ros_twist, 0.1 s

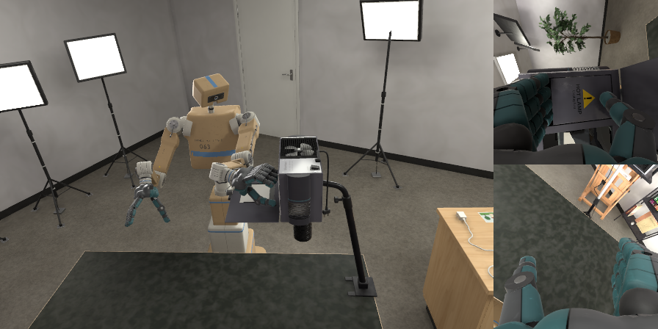R 695 -235 499, 67 14 -73, 52 -80 32, 156, tips 0 -96 181, 43 93 184, 14 93 184, -14 93 184, -43 93 184. L 803 405 733, 39 91 -13, -6 -12 -99, 98, tips 0 63 180, 43 -61 184, 14 -61 184, -14 -61 184, -43 -61 184. Camera 1997 499 1524, -87 -14 -48, -11 99 -9

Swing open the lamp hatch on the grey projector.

right_twist: {linear: {x: 0.000, y: -0.001, z: 0.000}, angular: {x: 0.00, y: 0.00, z: 0.00}}
right_gripper: {position: 0.156}
right_thumb: {thumb_x: 0.000, thumb_y: 0.000, thumb_z: 0.000}
right_index: {index_x: 0.000, index_y: 0.000, index_z: 0.000}
right_middle: {middle_x: 0.000, middle_y: 0.000, middle_z: 0.000}
right_ring: {ring_x: 0.000, ring_y: 0.000, ring_z: 0.000}
right_little: {little_x: 0.000, little_y: 0.000, little_z: 0.000}
left_twist: {linear: {x: 0.005, y: -0.058, z: -0.006}, angular: {x: -0.03, y: -0.05, z: 0.02}}
left_gripper: {position: 0.098}
left_thumb: {thumb_x: 0.000, thumb_y: 0.000, thumb_z: 0.000}
left_index: {index_x: 0.000, index_y: 0.000, index_z: 0.000}
left_middle: {middle_x: 0.000, middle_y: 0.000, middle_z: 0.000}
left_ring: {ring_x: 0.000, ring_y: 0.000, ring_z: 0.000}
left_little: {little_x: 0.000, little_y: 0.000, little_z: 0.000}
